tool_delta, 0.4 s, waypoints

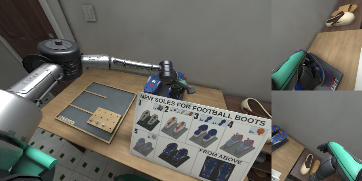R 463 3 208, 0 100 0, 34 0 94, 96, tips 15 -12 123, 21 106 124, 4 106 125, -13 107 122, -28 104 102. L 195 422 367, -1 100 0, -82 -1 -57, 4, tips 18 -34 106, 18 -61 107, 7 -45 63, -10 -43 56, -22 -42 51. Base. Head 20 39. Camera 555, -3 70 71, 100 4 0

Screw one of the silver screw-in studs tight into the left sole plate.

R499501501500500500500 L501499502501500564496t502480487i504518489m500501500r500500500l501501500 B500500501
